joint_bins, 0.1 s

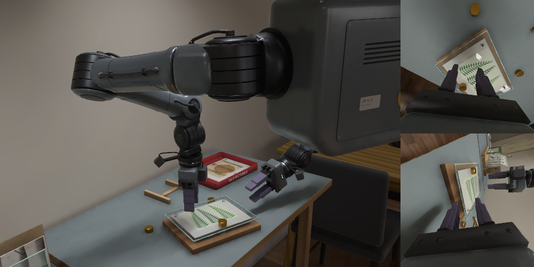R joints 23 35 -45 80 -61 21 96, 405 -60 77, -7 92 -38, -6 37 93, 37. L joints 83 35 -113 111 -66 -14 34, 387 165 105, 0 0 -100, 78 -63 0, 42. Torso joints 642. Base. Camera -593 636 682, 84 -43 -32, -46 -89 -1

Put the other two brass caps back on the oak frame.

131 132 125 138 130 120 115 113 125 134 133 125 127 126 157 114 128 128 128 128
